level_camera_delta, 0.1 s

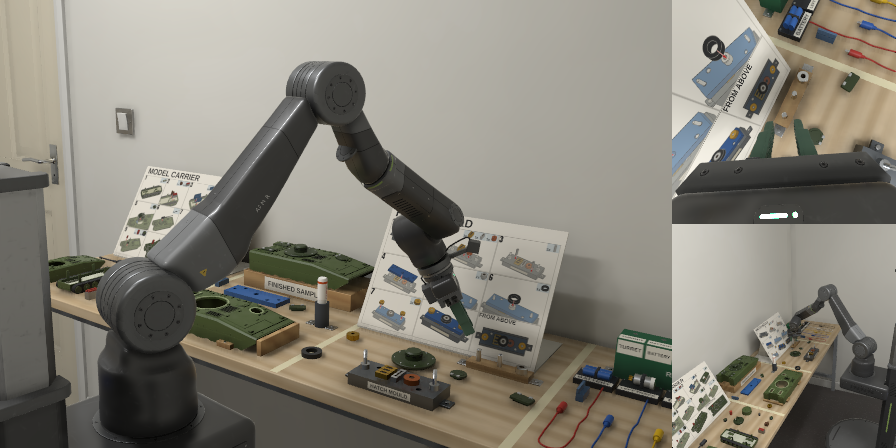R 277 505 1315, 50 86 -5, -9 0 -100, 28. Base. Camera 593, 1 22 97, 100 -2 0

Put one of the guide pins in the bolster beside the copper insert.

R502503499 B500500500
